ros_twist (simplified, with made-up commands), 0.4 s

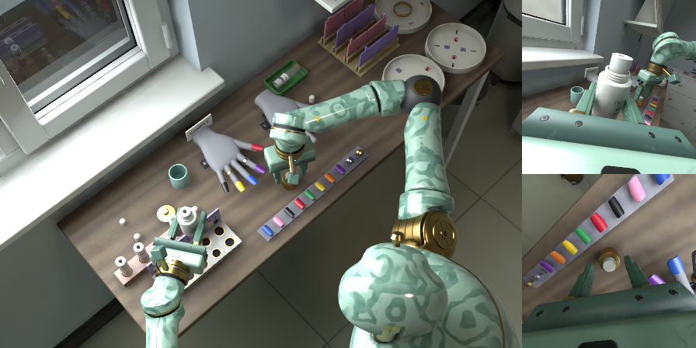R 488 -388 788, -1 -1 -100, 79 62 -1, 54. L 636 -159 905, 13 -99 -5, -99 -13 0, 41. Base. Camera 247 329 2164, 20 -44 -88, -94 -34 -4

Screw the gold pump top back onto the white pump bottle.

right_twist: {linear: {x: 0.000, y: 0.000, z: -0.063}, angular: {x: 0.00, y: 0.00, z: 0.00}}
right_gripper: {position: 0.054}
left_twist: {linear: {x: 0.000, y: 0.000, z: 0.000}, angular: {x: 0.00, y: 0.00, z: 0.00}}
left_gripper: {position: 0.031}
cmd_vel: {linear: {x: 0.000, y: 0.000}, angular: {z: 0.000}}
